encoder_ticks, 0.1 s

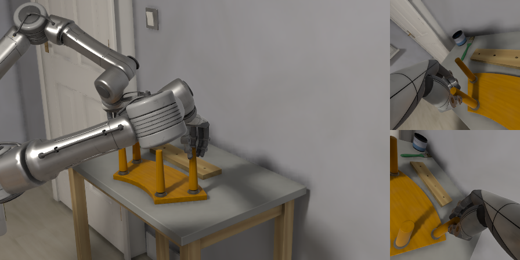R joints 104 69 -97 117 77 -48 54, 662 -168 147, -1 0 -100, 91 42 -1, 12, tips 17 39 134, 25 67 136, 6 68 135, -11 62 132. L joints 128 39 -113 97 -79 87 -49, 565 88 147, 0 0 -100, -48 -87 0, 12, tips 16 -37 134, 25 -66 135, 7 -65 135, -11 -61 132. Torso joints 506. Base. Camera -197 -1369 745, 55 76 -34, 81 -59 -2
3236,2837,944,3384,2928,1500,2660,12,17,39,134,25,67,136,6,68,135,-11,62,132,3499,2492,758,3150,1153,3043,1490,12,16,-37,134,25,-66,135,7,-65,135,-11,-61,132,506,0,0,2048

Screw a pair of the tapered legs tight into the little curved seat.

3255,2787,931,3412,2816,1314,3038,0,18,58,126,23,54,131,6,61,133,-11,62,132,3497,2573,791,3254,1027,2923,1295,0,17,-55,128,23,-55,131,7,-60,133,-11,-62,132,506,0,0,2048
